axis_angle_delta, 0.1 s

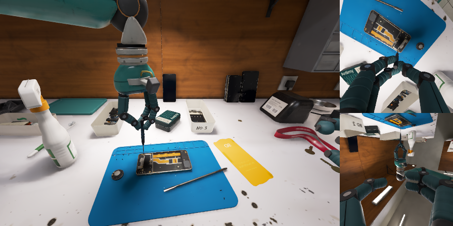R 338 -223 932, 50 87 0, -87 50 -1, 33, tips 0 -26 130, 12 25 131, -12 24 131. L 475 71 867, 0 1 -100, -57 82 0, 0, tips 0 9 145, 12 -7 147, -12 2 144. Base. Head -1 29. Camera 199 -1 1047, 88 -1 -48, -1 -100 0

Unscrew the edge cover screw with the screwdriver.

right position: 0.0 0.0 0.0; gripper: 3.4; thumb: 0.0 0.0 0.0; index: 0.0 0.0 0.0; middle: 0.0 0.0 0.0
left position: 0.0 0.0 -0.3; thumb: 0.0 -1.3 -0.6; index: 0.0 1.7 -0.8; middle: 0.0 0.4 -0.2
base: 0.0 0.0 0.0
head: 0.0 -0.2
